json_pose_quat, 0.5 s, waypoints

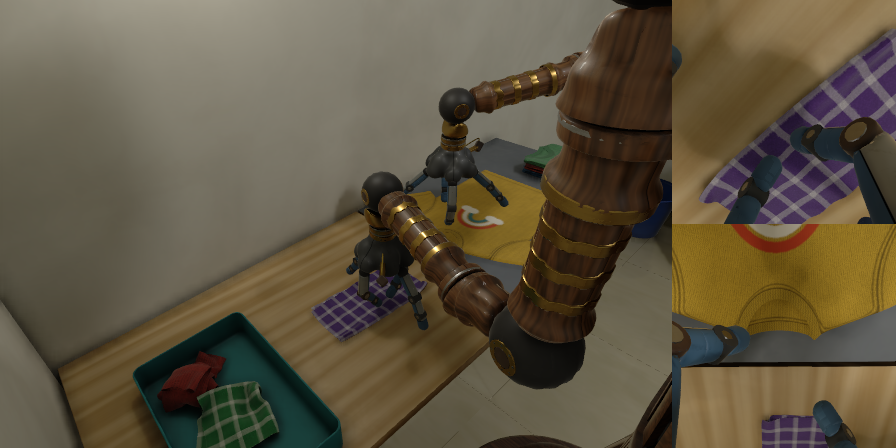R 576 -194 123, 1 0 -100, -70 71 -1, 88, tips 0 -53 179, 146 0 157, 0 54 179, -146 0 157. L 505 108 50, 0 0 -100, 1 100 0, 18, tips 0 21 178, 119 0 176, 0 -17 178, -125 0 174. Base. Camera -43 625 778, 67 -48 -57, -63 -78 -8
{"right": {"position": [0.576, -0.194, 0.123], "rotation": [0.008, -0.379, 0.925, -0.001], "gripper": 0.088, "thumb": [0.000, -0.053, 0.179], "index": [0.146, 0.000, 0.157], "middle": [0.000, 0.054, 0.179], "ring": [-0.146, 0.000, 0.157]}, "left": {"position": [0.505, 0.108, 0.050], "rotation": [0.001, -0.004, -1.000, 0.001], "gripper": 0.018, "thumb": [0.000, 0.021, 0.178], "index": [0.119, 0.000, 0.176], "middle": [0.000, -0.017, 0.178], "ring": [-0.125, 0.000, 0.174]}, "base": [0.000, 0.000, 0.000]}

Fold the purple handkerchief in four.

{"right": {"middle": [0.000, 0.054, 0.178]}, "left": {"position": [0.505, 0.108, 0.049], "gripper": 0.052, "thumb": [0.000, 0.036, 0.179], "index": [0.146, 0.000, 0.158], "middle": [0.000, -0.036, 0.179], "ring": [-0.140, 0.000, 0.163]}}
